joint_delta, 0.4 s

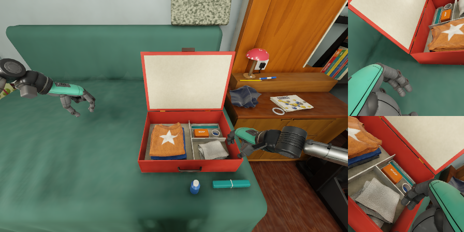R joints 83 76 -91 120 43 -41 49, 520 -249 154, 6 2 -100, 97 25 6, 46, tips 15 17 124, 24 78 125, 6 78 125, -10 40 66, -22 39 59. L joints 62 54 -27 77 84 -78 -40, 619 360 269, 1 0 -100, -69 73 -1, 34, tips 15 -23 125, 24 -71 125, 7 -72 126, -10 -40 66, -22 -39 59. Torso joints 141. Base. Head 0 27. Camera 207 0 622, 73 0 -68, 0 -100 0

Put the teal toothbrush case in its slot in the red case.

R438594497625335454689501t500499500i500499500m500499500r500501500l500500500 L501500500500500500500501t500500500i500500500r500500499l500500500 B500500500
